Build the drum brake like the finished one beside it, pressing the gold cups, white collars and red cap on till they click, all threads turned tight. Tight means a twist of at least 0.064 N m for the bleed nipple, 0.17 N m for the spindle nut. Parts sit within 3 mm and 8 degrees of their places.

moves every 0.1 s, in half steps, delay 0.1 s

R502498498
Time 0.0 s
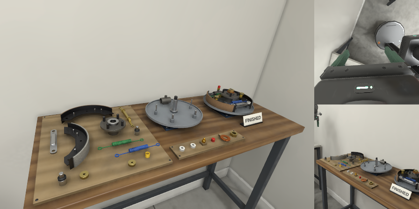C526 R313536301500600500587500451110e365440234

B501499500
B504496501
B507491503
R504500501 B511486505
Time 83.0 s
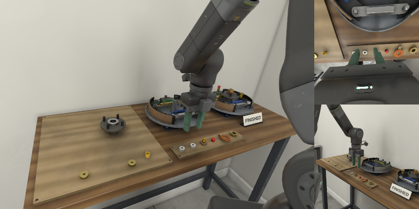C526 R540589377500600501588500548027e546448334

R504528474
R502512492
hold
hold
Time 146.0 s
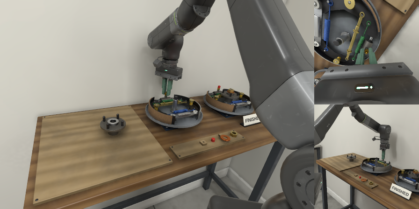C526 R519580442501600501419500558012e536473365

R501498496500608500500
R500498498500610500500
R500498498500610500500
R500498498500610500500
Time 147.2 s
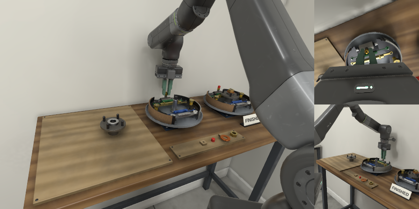C526 R519581442501600500600499502012e536473365

R500498498500610502500
R500498498502610500500
R500498498502610500500
R500498498500608502500
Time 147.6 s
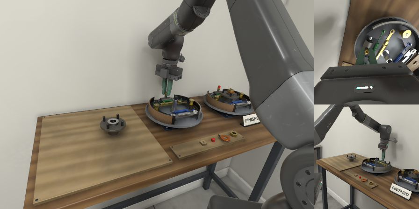C526 R519581442500600500568500427012e536473365

R500498498500608502500
R502498498502602500510
R502498498502564500508
hold
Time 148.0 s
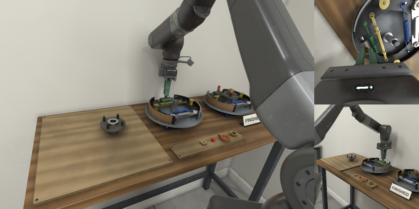C526 R519581442500600500499500400012e536473365

R500498498500504500500
hold
hold
R503498497
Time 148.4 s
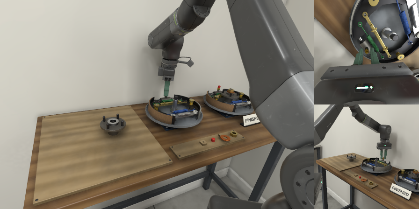C526 R519581442500600500495500400020e536473365

hold
hold
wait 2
R502498498500454500500
R502498498500406500500
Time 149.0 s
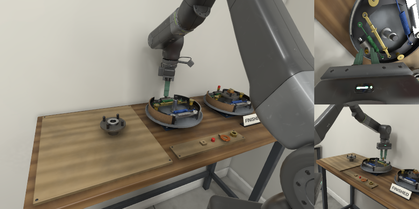C526 R519581442500600500499500400020e536473365

R500498498500392500500
R500498498500390500500
R500498498500390500500
R503498497500390500500
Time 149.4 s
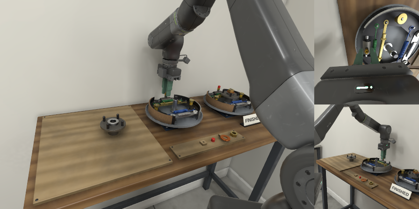C526 R519581442500600500580500440020e536473365

R503498497500390500500
R502498498500390500500
R500498498500390500500
R500498498502392500500
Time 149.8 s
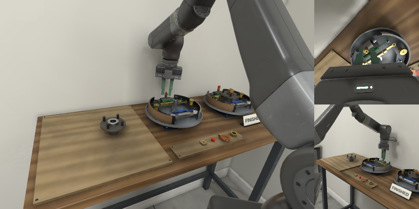C526 R519581442500600500600500509020e536473365

R502498498502392500500
R502498498500390500500
R502498498500390500500
R500498498500390500500
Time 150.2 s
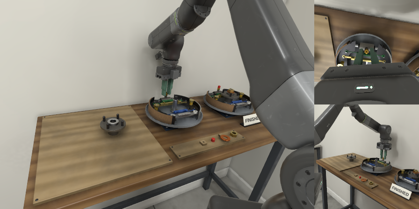C526 R519581442500600500560500580020e537473365

R501498496500390498500
R501498496500390498500
R502498498500390500500
R502498498500390500500
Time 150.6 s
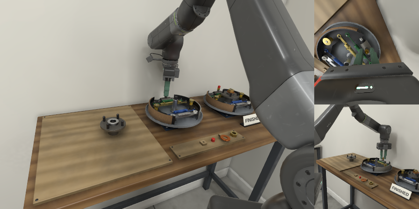C526 R519581442500600500481500598020e536473365

R502498498500390500500
R500498498500398500480
R502498498500438500500
R502498498502478500500
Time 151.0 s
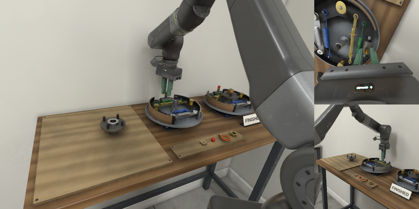C526 R519581442501600500418501558020e536473365

hold
hold
hold
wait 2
R501498496500548502500
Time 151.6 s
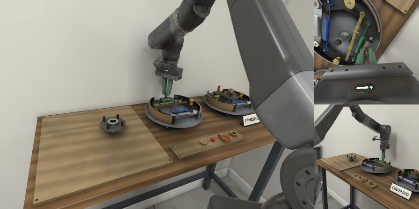C526 R519581442500600501416500554012e536473365

R501498496500594502500
R501498496500608500500
R501498496500608500500
R501498496500610502500
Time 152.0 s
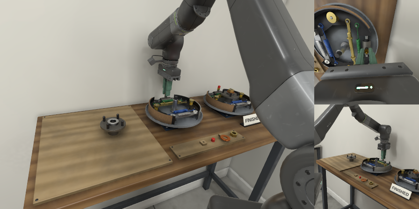C526 R519581442500600501467500594012e536473365

R500498498500610502500
R500498498500610500500
R500498498500610500500
R500498498500610502500
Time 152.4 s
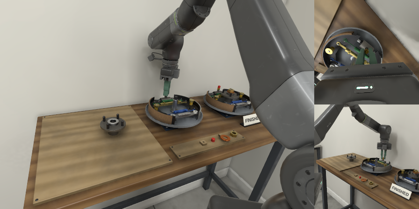C526 R519581442501600500548500588012e536473365

R500498498500610502500
R500498498500610500500
R500498498502610500500
R500498498502610500500
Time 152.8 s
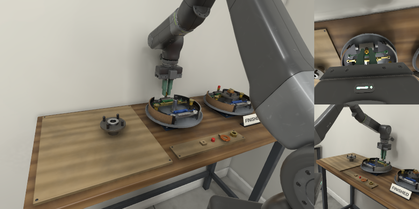C526 R519581442500600500599499512012e536473365

R502498498500608502500
R502498498500608502500
R502498498500610500500
R500498498502610500500
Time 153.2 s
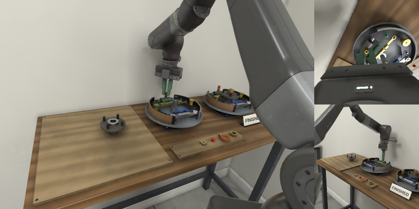C526 R519581442500600500576500435012e536473365

R500498498502610500500
R502498498500610500500
R502498498500602500510
R502498498500564500508
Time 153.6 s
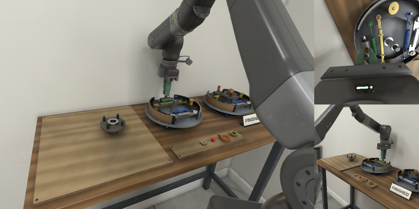C526 R519581442500600500505500400012e536473365

hold
hold
hold
R501498496
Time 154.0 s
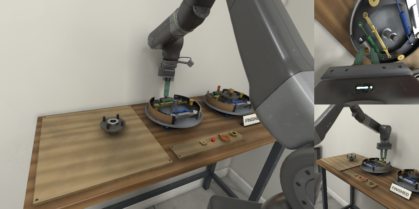C526 R519581442500600500495500400020e536473365

hold
hold
hold
R502498498502454500500
R502498498502408500500
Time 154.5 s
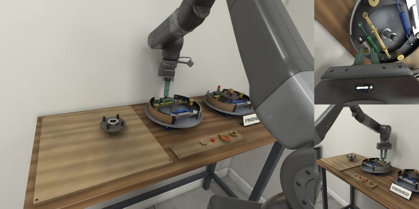C526 R519581442500600500509500400020e536473365

R502498498500392500500
R500498498498390500500
R500498498500390500500
R501498496500390500500
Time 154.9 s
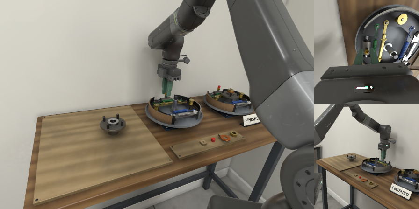C526 R519581442500600500580500440020e536473365

R503498497500390500500
R502498498500392500500
R502498498500392500500
R500498498500390500500
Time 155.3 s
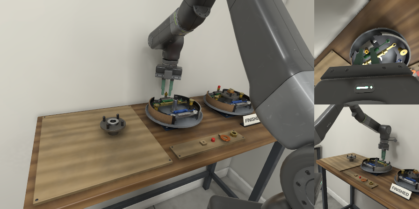C526 R519581442500600500600500508020e536473365

R500498498500390500500
R502498498500390500500
R502498498500390500500
R502498498502390500500
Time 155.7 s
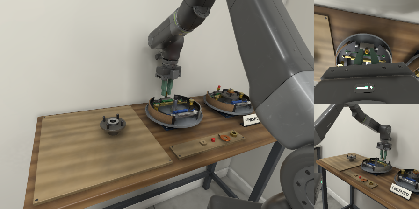C526 R519581442500600500560500580020e536473365

R501498496502390500500
R501498496500390500500
R500498498500390498500
R502498498500390500500
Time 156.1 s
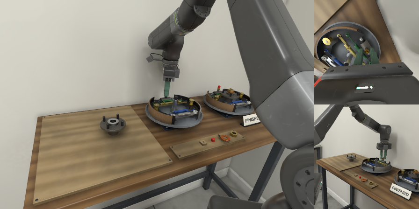C526 R519581442500600500481500598020e536473365

R502498498500390500500
R502498498500398500480
R500498498500438500500
R500498498502480500500
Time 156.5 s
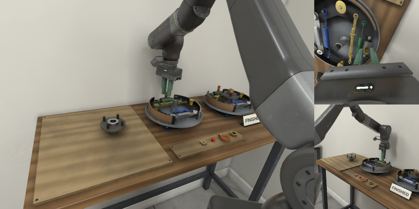C526 R519581442500600500417500555020e536473365

hold
R503498497500500500500
hold
hold
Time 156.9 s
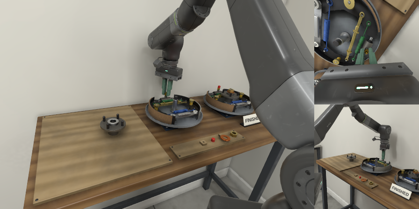C526 R519581442500600500416500554012e536473365

hold
R502498498500546500500
R500498498500592500500
R500498498500608500500
R500498498500610502500
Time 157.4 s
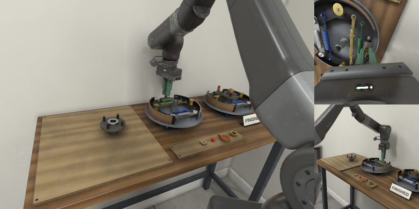C526 R519581442500600500448500585012e536473365

R502498498500610502500
R502498498500610500500
R503498497500610500500
R501498496500610500500
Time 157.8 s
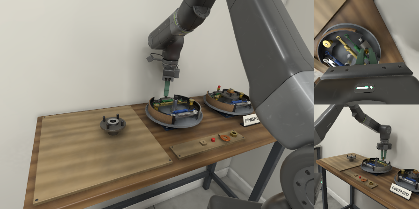C526 R519581442500600500539500592012e536473365

R501498496500610500500
R501498496500610500500
R503498497500610500500
R503498497500610500500
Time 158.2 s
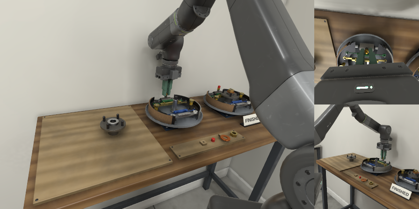C526 R519581442500600500594500533012e536473365

R502498498500610500500
R500498498500608500500
R500498498500608500500
R501498496500610500500
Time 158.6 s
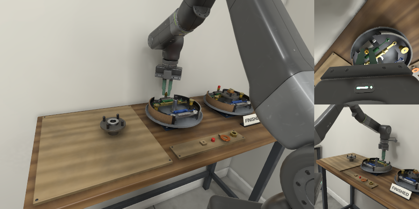C526 R519581442500600500592500462012e536473365

R501498496500610500500
R503498497500610500500
R503498497500610500500
R500498498500602500510
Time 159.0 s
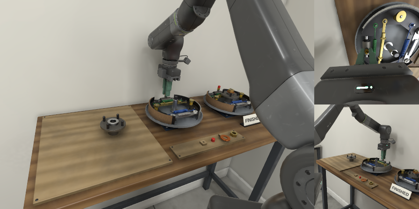C526 R519581442500600500533500406012e536473365

R500498498500564500508
hold
hold
R503498497500500500500
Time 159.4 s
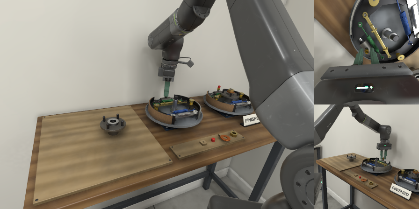C526 R519581442500600500495500400020e536473365

hold
hold
hold
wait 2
R500498498500454500500
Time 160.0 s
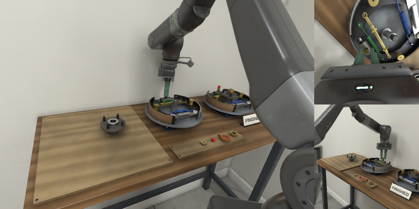C526 R519581442500600500495500400020e536473365

R500498498500406500500
R502498498500392500500
R502498498500392500500
R502498498500390500500
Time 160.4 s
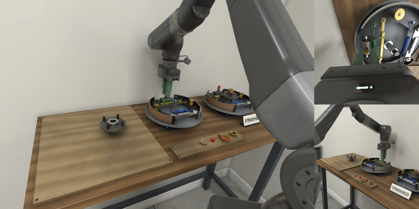C526 R519581442500600500573500431020e536473365

R500498498500390500500
R500498498500390500500
R502498498500390500500
R503498497500390500500
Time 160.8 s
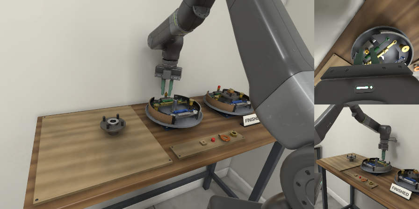C526 R519581442500600500600500508020e536473365

R503498497500390500500
R500498498500390500500
R500498498500390500500
R502498498500390500500
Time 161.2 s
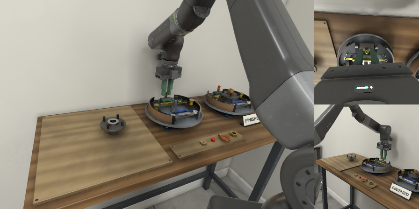C526 R519581442500600500568500573020e536473365

R502498498500390500500
R502498498500392500500
R501498496500392500500
R501498496500390500500
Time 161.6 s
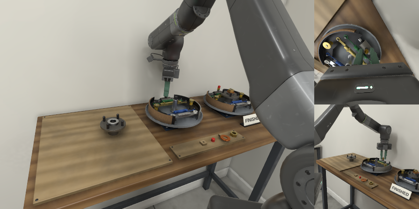C526 R519581442500600500492500600020e536473365

R500498498502390500500
R502498498502390500500
R502496498500398500480
R502498498500436500500
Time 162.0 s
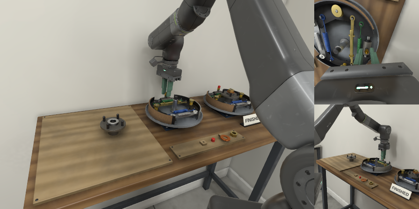C526 R519581442500600500418500558020e536473365

hold
hold
hold
R501496496500500500500
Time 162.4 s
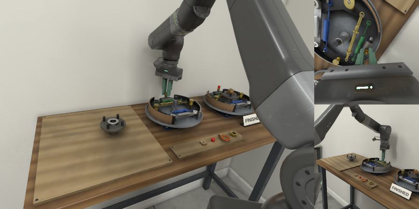C526 R519581442500600500416500554012e536473365

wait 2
R501496496500546500500
R501496496500594500500
R501496496500610500500
R500496498500610500500
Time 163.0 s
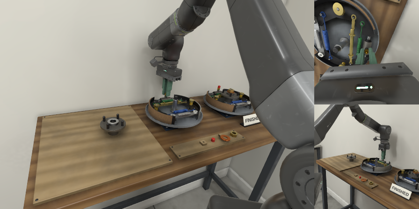C526 R519581442500600500448500585012e536473365

R500496498500610500500
R500496498500610500500
R500496498500610502500
R500496498500610502500
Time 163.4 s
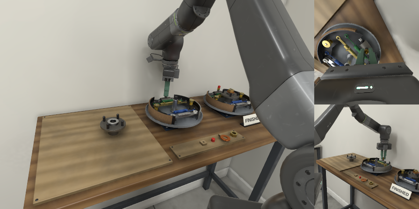C526 R519581442500600500528500596012e536473365

R500496498500610500500
R500496498500610500500
R500496498500610500500
R500496498502610500500
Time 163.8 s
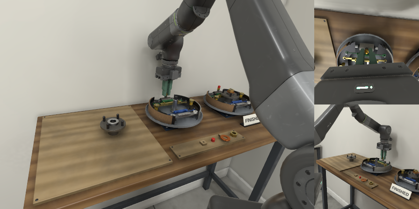C526 R519581442500600500590500543012e536473365

R500496498502610500500
R502496498500610502500
R502496498500610502500
R502496498502610500500
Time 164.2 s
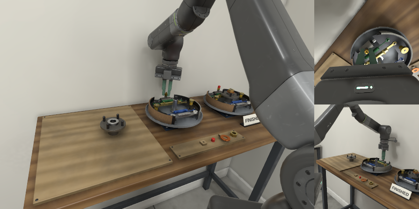C526 R519581442500600500592500461012e536473365

R500496498502610500500
R500496498500610500500
R500496498500610500500
R500496498502602500510
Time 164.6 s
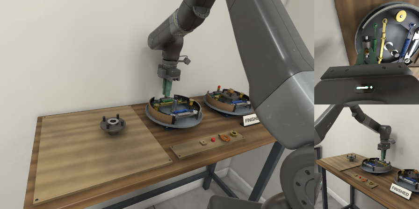C526 R519581442501600500533500406012e536473365

R502496498502562500508
R503496497500522500500
hold
R500500498
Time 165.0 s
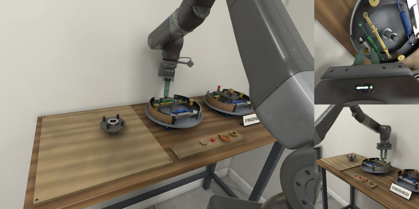C526 R519581442501600500494500400020e536473365

hold
hold
hold
R503498497500456500500
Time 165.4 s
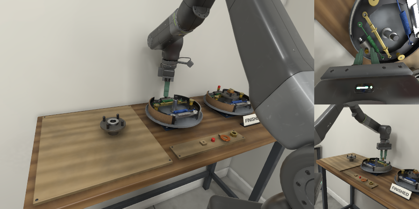C526 R519581442501600500499500400020e536473365

R503498497500412500500
R502498498500398500500
R502498498500398500500
R502498498500398500500
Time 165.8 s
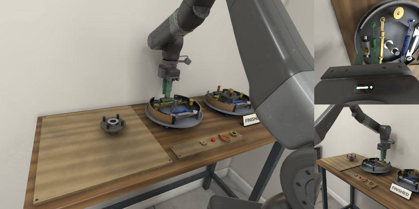C526 R519581442501600500562500421020e536473365

R500498498500396500500
R500498498500396500500
R500498498500398500500
R503498497500398500500
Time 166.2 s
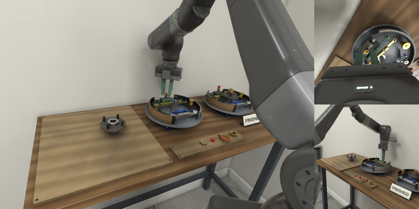C526 R519581442500600500600500498020e536473365

R503498497500398500500
R502498498500398500500
R500498498500396500500
R500498498500396500500
